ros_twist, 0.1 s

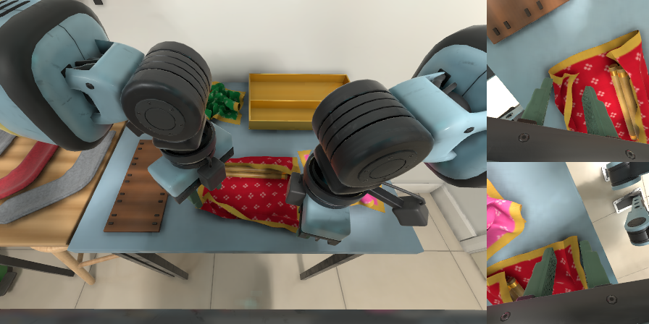R 361 -104 36, -1 0 -100, -97 24 1, 31. L 412 68 45, 1 -1 -100, 77 -64 1, 38. Base. Head 0 54. Camera 241 0 375, 58 0 -81, 0 -100 0

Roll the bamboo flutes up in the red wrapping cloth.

right_twist: {linear: {x: 0.000, y: -0.004, z: -0.010}, angular: {x: 0.00, y: 0.00, z: 0.00}}
right_gripper: {position: 0.031}
left_twist: {linear: {x: 0.000, y: 0.005, z: -0.015}, angular: {x: 0.00, y: 0.00, z: -0.09}}
left_gripper: {position: 0.038}
cmd_vel: {linear: {x: 0.000, y: 0.000}, angular: {z: 0.00}}
head: {pan: 0.00, tilt: 0.00}
